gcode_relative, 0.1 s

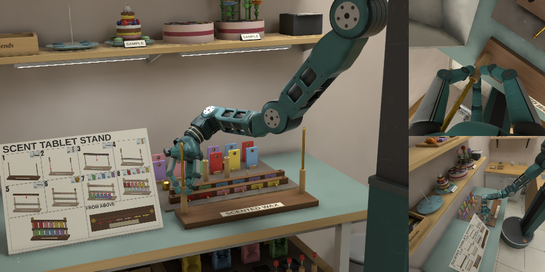R 488 244 95, -34 36 -87, -34 -91 -25, 13, tips 0 -14 153, 13 8 151, -13 8 153. Base. Camera -725 952 667, 81 -52 -28, -55 -83 -3

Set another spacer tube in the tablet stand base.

G91 G1 X0.3 Y0.1 Z-0.6 A0.0 B0.0 C0.0 S0.0
